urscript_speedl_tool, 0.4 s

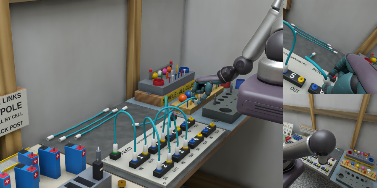R 247 561 1458, -31 95 -6, -82 -24 52, 3, tips 16 34 125, 16 60 126, 7 45 63, -10 43 56, -22 42 51. Base. Camera 714, 1 35 94, 100 -3 0

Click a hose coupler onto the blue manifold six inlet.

speedl(in_tool([0.166, -0.109, 0.126, 0.21, 0.40, 0.07]), a=5)
rq_move(255)
set_thumb([-0.002, 0.000, 0.002])
set_index([0.000, 0.000, 0.000])
set_middle([0.000, 0.000, 0.002])
set_ring([0.000, -0.002, 0.002])
set_little([0.000, -0.003, 0.004])
set_base([0.000, 0.000, 0.000])
